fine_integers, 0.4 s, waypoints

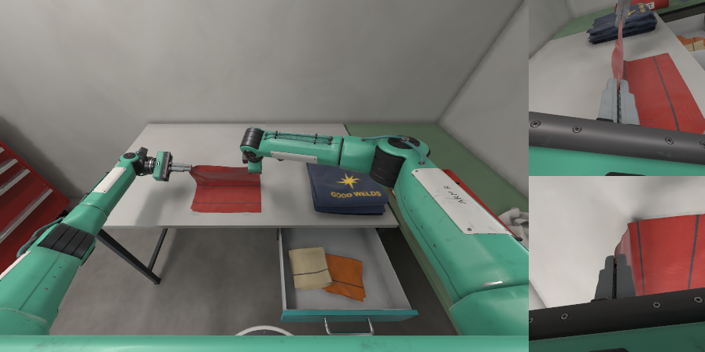R 717 36 934, 44 1 -90, -90 -1 -44, 2. L 716 309 932, 8 -98 -17, -91 -1 -42, 2. Base. Head 0 45. Camera 138 2 1469, 70 0 -71, 0 -100 0
71738,3574,93411,-19832,19534,-4494,188,71592,30938,93184,11456,-16459,14672,187,0,0,0,10,7849

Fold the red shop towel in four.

69971,3369,92355,-19061,18765,-5605,10,69818,30788,92342,10513,-18501,14577,0,10,3,0,10,7861
